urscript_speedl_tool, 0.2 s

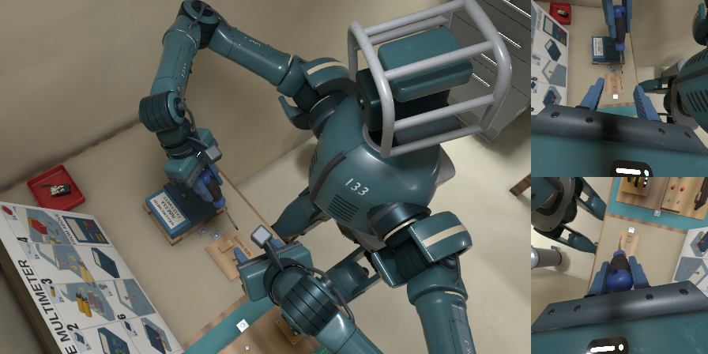R -42 719 406, 40 90 -19, -40 -1 -92, 33. L 47 674 261, -30 71 64, 91 0 42, 52. Base. Camera 970, 8 85 52, 100 -10 0

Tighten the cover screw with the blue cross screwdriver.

speedl(in_tool([-0.161, -0.090, -0.060, 0.61, -0.67, -1.69]), a=5) # right
rq_move(255) # right
speedl(in_tool([-0.001, -0.001, -0.001, 0.00, 0.00, 0.00]), a=5) # left
rq_move(134) # left
set_base([0.000, 0.000, 0.00])
